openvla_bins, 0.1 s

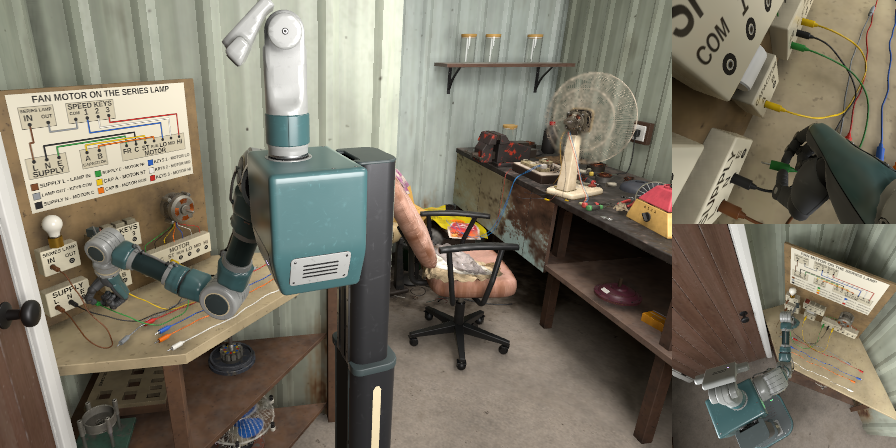R -649 223 1291, -63 77 11, 48 28 83, 2, tips 18 34 107, 19 56 108, 7 45 64, -10 43 56, -22 42 51. Base. Camera 1520, 0 -94 -35

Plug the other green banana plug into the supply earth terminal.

124 127 130 128 129 129 0 128 129 128 128 128 128 128 128 127 128 128 128 128 128 128 128 128 128
